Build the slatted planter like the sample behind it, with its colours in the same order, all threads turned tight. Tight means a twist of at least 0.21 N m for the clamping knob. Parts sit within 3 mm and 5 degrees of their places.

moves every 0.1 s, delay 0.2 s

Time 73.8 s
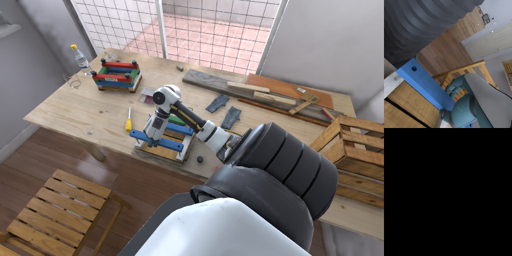C553 R461659351472595514467504406026t514527624i523568625m506568625r490543556l478542551e535621314 E449554

R500504499
R500504499
R500504499
R500503499
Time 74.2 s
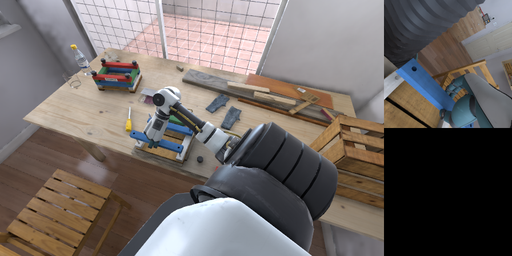C553 R461661351472595514467504406026t514527624i522568625m506568625r490543556l478542551e535621313 E449554

hold
hold
hold
hold
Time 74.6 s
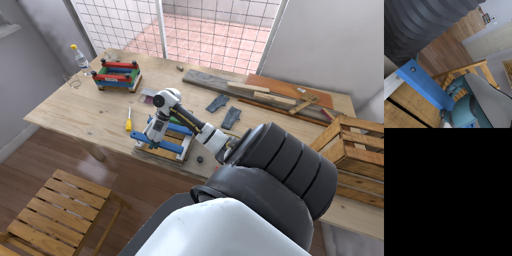C553 R461662351472595514467504406026t514527624i522568625m506568625r490543556l478542551e534622313 E449554

R499498499
hold
R498497499
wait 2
R498498500
R498499500
R499500499
R499500499
